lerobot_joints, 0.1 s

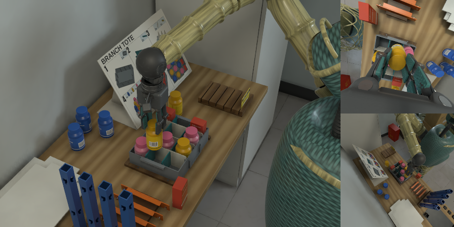R joints 129 9 77 104 -53 -77 -17, 538 204 213, 1 0 -100, 97 24 1, 38. Torso joints 465. Base. Camera -201 927 1187, 50 -54 -67, -74 -67 -1
{"j1.pos": 129.2, "j2.pos": 8.6, "j3.pos": 76.9, "j4.pos": 104.2, "j5.pos": -53.4, "j6.pos": -76.6, "j7.pos": -17.2, "grip.pos": 34, "t1.pos": 465.2, "forward.pos": 0.0, "left.pos": 0.0, "turn_left.pos": 0.0}

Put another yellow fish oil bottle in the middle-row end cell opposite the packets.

{"j1.pos": 128.8, "j2.pos": 8.9, "j3.pos": 75.8, "j4.pos": 106.3, "j5.pos": -54.0, "j6.pos": -74.8, "j7.pos": -16.3, "grip.pos": 30, "t1.pos": 465.3, "forward.pos": 0.0, "left.pos": 0.0, "turn_left.pos": 0.0}
